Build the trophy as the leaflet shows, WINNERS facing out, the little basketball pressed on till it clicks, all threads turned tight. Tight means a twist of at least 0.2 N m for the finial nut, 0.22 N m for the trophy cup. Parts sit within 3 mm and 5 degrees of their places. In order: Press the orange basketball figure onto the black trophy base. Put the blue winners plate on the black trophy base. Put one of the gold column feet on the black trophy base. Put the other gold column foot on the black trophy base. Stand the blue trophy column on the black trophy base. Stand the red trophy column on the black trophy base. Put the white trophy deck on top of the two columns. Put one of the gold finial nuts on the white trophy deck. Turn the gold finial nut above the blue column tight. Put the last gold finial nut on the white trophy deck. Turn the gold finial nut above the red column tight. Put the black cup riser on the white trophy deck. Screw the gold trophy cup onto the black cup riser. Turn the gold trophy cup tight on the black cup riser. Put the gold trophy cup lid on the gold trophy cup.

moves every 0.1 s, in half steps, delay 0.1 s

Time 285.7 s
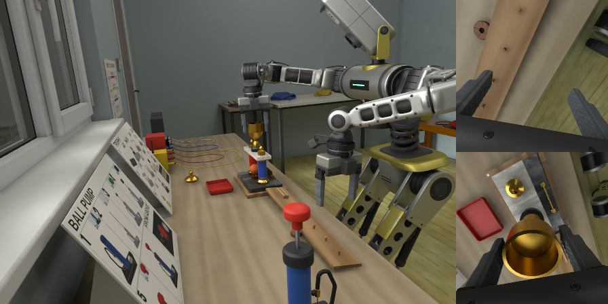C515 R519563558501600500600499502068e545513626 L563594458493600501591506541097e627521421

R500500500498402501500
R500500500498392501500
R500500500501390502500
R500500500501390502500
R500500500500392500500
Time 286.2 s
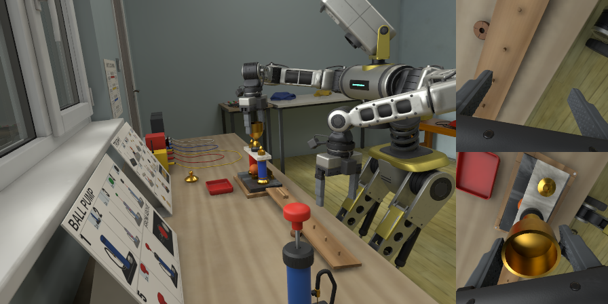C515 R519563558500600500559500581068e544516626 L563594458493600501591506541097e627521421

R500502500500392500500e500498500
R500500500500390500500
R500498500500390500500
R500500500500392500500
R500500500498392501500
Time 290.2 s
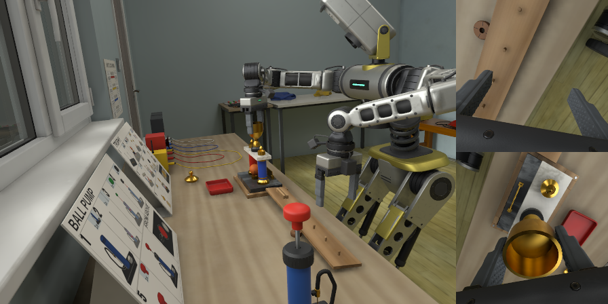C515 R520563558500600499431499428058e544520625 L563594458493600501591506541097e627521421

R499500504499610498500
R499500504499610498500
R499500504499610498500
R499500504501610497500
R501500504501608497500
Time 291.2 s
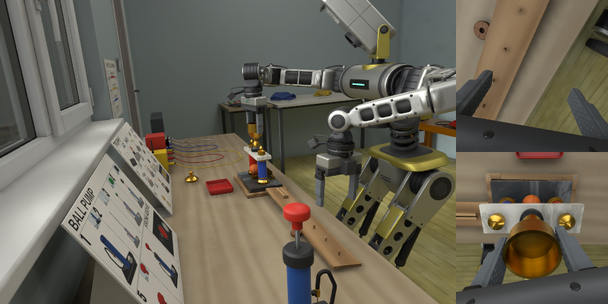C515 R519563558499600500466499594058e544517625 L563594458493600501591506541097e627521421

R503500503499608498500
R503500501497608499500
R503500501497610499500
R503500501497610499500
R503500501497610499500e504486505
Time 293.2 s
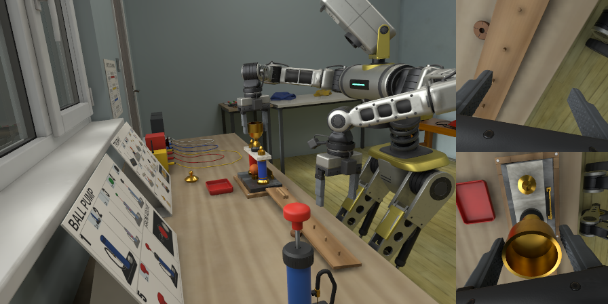C515 R519563559501600499595499532068e544514626 L563594458493600501591506541097e627521421

R500500500500392500500
R500500500500392500500
R500500500500392500500
R500500500500390500500
R500500500500390500500
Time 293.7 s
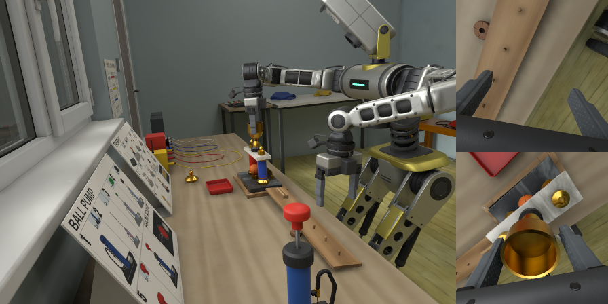C515 R519563559501600500513500599068e544517626 L563594458493600501591506541097e627521421

R500500500500392500500
R500500500500392500500
R500500500498390501500e501500502
R500500500498390501500
R500500500501392502500
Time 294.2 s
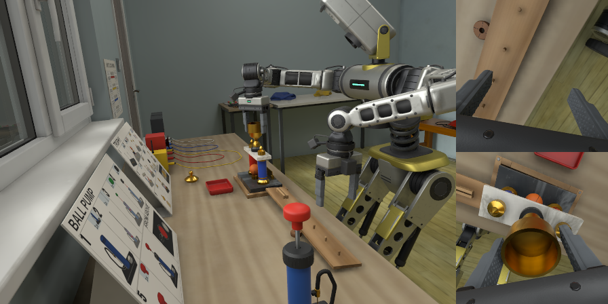C515 R519563559501600500422501563068e544518626 L563594458493600501591506541097e627521421

R500500500501392502500
R500500500500392500500
R500500500500392500500
R500500500500390500500
R500500500500390500500
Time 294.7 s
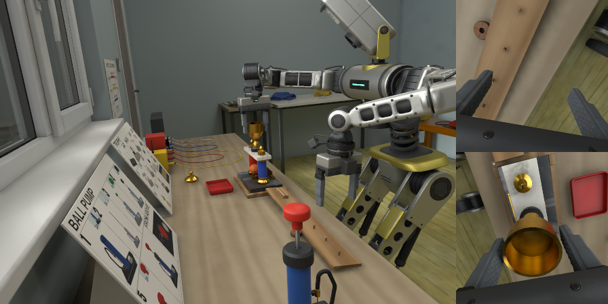C515 R519563559500600500403500477068e544519626 L563594458493600501591506541097e627521421

R500500500500392500500
R500500500500392500500
R500500500500392500500e500498500
R500500500500392500500
R500500500500390500500
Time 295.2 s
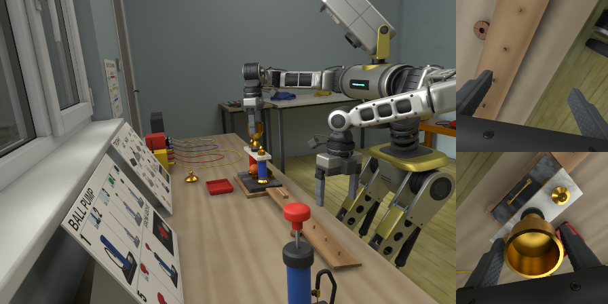C515 R520563559500600499468499405068e544521626 L563594458493600501591506541097e627521421

R500500500500390500500
R500500500500392500500
R500500500500392500500
R500500500500398500500
R500500500500436500500
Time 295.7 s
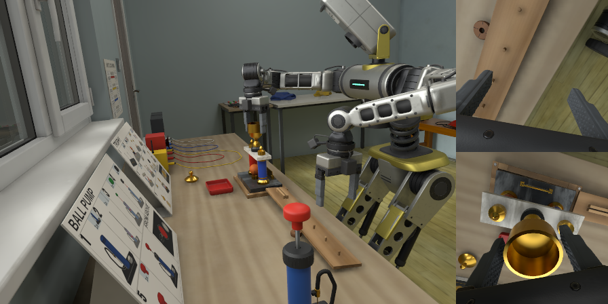C515 R519563559501600499571499429068e543522626 L563594458493600501591506541097e627521421

R500500500500476500500
hold
R500500500500500500460
R500500500500502500460
R498500501501502502460
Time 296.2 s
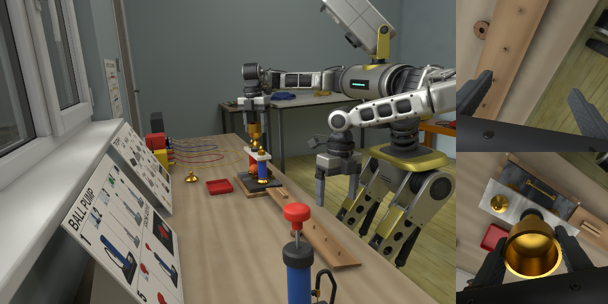C515 R520563558501600499583499445058e543522625 L563594458493600501591506541097e627521421

R498500501501500502490
R498500501500508500490
R498500501500544500490
R498500501500582500500
R498500501500600500500e501492502
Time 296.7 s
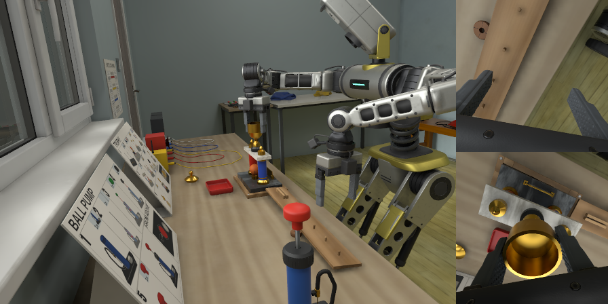C515 R520563558500600499569499428058e543522625 L563594458493600501591506541097e627521421

R498500501500604500500
R498500501500606500500
R498500501500606500500
R499500503500606500500 L500500500
R499500503500604500500
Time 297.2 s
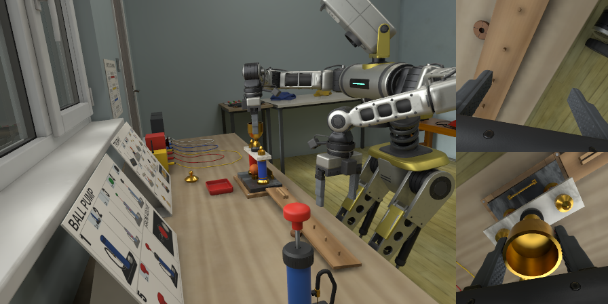C515 R520563558500600499481499402058e543521626 L563594458493600501591506541097e626520421

R499500503499604498500e503488501
R499500503499606498500 Le504504499
R499500504500606500500e501496502
R499500504500606500500
R499500504499606498500
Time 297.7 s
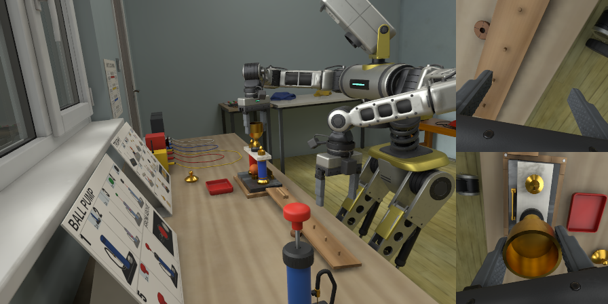C515 R519563558499600500409499459058e544519626 L563594458493600501591506541097e627521421

R499500504499606498500
R499500504499606498500
R501500504499606498500
R502500506499606498500
R502500506499608498500
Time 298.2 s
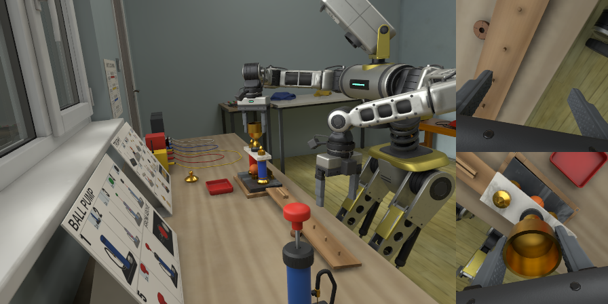C515 R519563558499600500414499551058e544519625 L563594458493600501591506541097e627521421

R501500504499610498500e501492504
R501500502499606498500
R498500501500568500490
R498500501500530500490
R501500502500512500490
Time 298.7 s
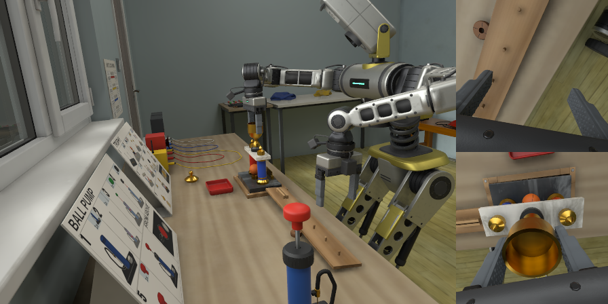C515 R519563558500600500469500595058e544517626 L563594458493600501591506541097e626520421

hold
hold
hold
R500500500500508500511
hold
R500500500
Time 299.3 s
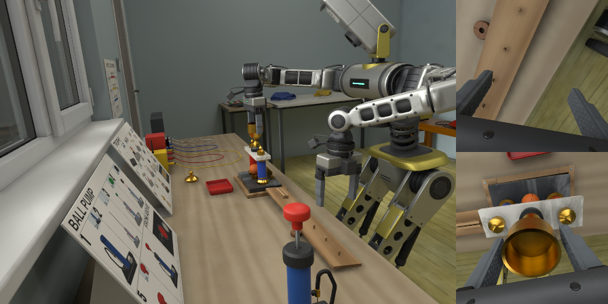C515 R519564559500600500473500596069e544517626 L563594458493600501591506541097e626520421

hold
R500498500500476500500
R500498500500432500500
R500498500500400500500
R500496500500390500500
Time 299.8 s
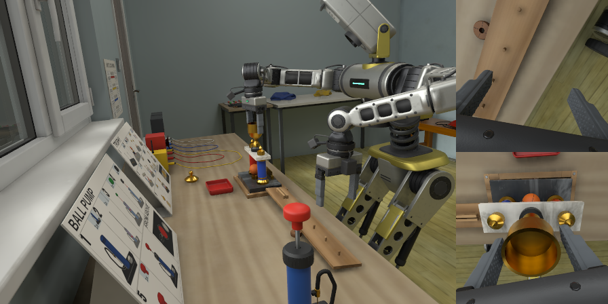C515 R519563559500600500453500588069e544518626 L563594458493600501591506541097e627520421

R500498500500414500500
R500500500500458500500
hold
hold
R500474500
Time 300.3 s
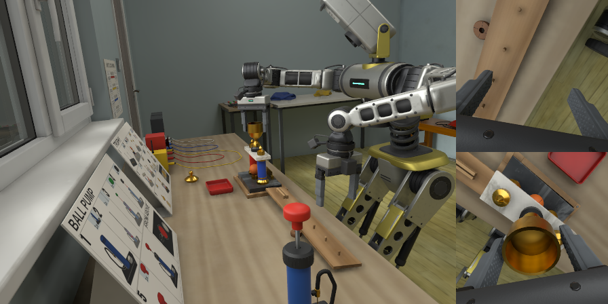C515 R519563559500600500411500546069e544519626 L563594458493600501591506541097e627520421

R498446501
R489428506499502504500
R475426513496506508496
R448440527491512516500
R423462540489518523495
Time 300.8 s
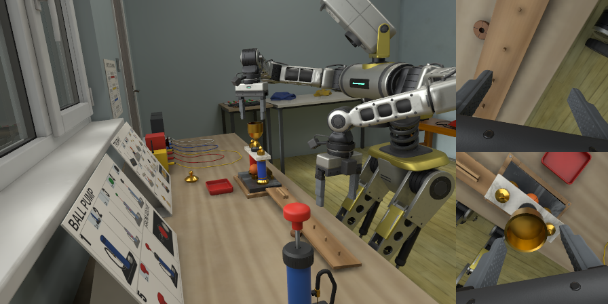C515 R517549560497600499413498548067e544512625 L563594458493600501591506541097e627520421

R415488542486522526500
R420508538484522527497e518508545
R428534536482520527500e516522545
R433554532481520526497
R438570528481520524500
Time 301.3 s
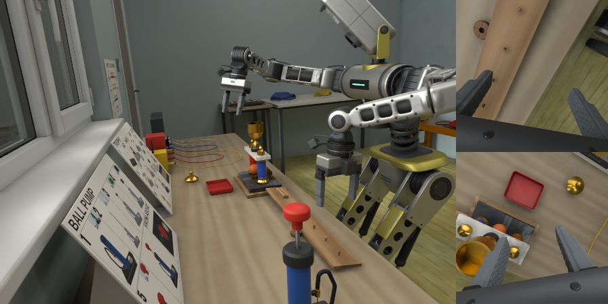C515 R496547570473596489425487565059e548514636 L563594458493600501591506541097e627521421

R442576527479520524497
R444578528479520526500
R442578529479518524497
R442578527476518523500
R443578526474518524500
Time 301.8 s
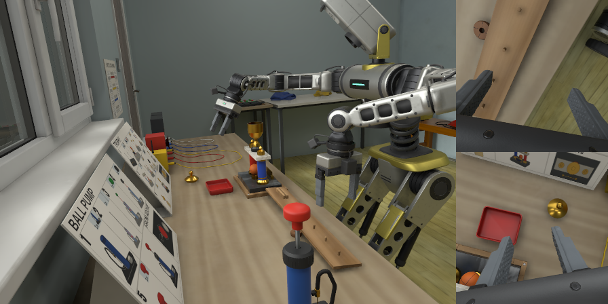C515 R482565578452585480440485579050e553527646 L563594458493600501591506541097e627521421

R446578527474516524500
R446578527474514524495
R448576527474516522500
R453570523475514519500
R464552517482510515500
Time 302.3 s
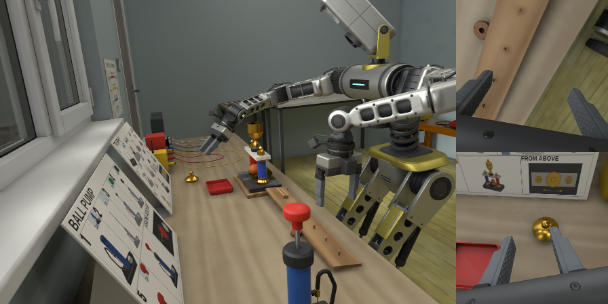C515 R467586585432567471455493589045e557541649 L563594458493600501591506541097e627521421

R477536512489508510500
R489518504494504506500
R494508502497502503500
hold
hold
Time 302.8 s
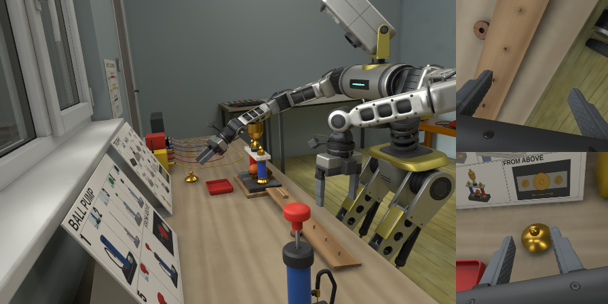C515 R459596589423556469463500593045e558548647 L563594458493600501591506541097e627521421

hold
R485518493500500500492e488498483
R469534485500500500489e476506462
R462536483e476512455
R468536486
